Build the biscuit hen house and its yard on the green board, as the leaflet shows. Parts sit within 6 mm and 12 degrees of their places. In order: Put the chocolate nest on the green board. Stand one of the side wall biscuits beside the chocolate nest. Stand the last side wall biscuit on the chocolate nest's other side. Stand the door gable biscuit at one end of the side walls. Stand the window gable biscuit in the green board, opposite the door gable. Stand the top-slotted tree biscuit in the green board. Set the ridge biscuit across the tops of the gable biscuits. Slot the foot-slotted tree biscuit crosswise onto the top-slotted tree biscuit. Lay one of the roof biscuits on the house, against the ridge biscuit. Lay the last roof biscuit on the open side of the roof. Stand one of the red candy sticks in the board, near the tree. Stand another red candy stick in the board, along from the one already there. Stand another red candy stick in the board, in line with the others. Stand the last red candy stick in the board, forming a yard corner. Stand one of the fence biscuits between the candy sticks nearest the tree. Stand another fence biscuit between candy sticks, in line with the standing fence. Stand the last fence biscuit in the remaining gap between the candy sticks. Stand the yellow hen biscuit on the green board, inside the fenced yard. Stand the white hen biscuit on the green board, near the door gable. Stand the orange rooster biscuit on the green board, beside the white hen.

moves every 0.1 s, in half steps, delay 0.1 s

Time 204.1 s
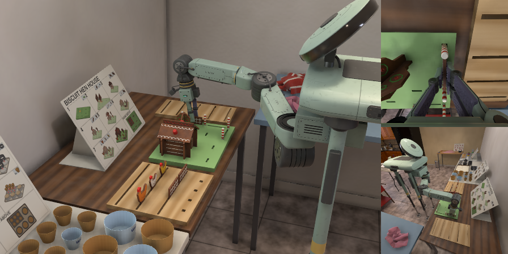C526 R503719714517598497529498596010e571666672

hold
R500476500500500500503
R500446500500500500506
R498418496
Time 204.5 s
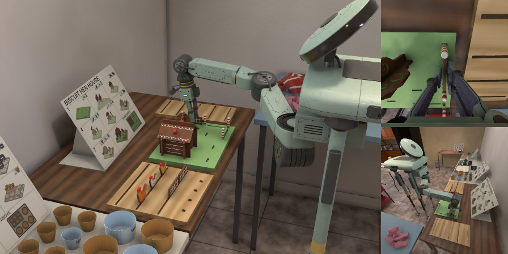C526 R503716714517598497529498596015e570663671

R497402488500500500503
R498402470
R495410453500498500503
R492428445500486500500
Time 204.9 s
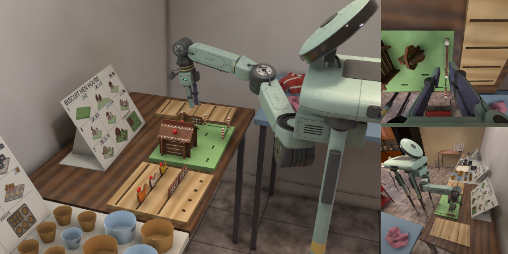C526 R502696710517599497529498596020e569653667

R493450439500474500523
R492470429498468498500
R489480420498464498500
R487486406498462500500
